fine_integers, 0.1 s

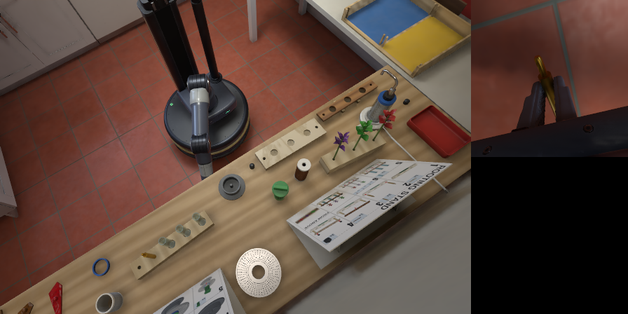R 563 -269 90, -1 8 -100, -100 0 1, 14. Base. Camera 1062 -276 1815, -38 15 -91, 55 83 -10
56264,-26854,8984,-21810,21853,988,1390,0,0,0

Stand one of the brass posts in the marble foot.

57653,-25598,12824,-22743,22388,-622,0,-3,0,-1
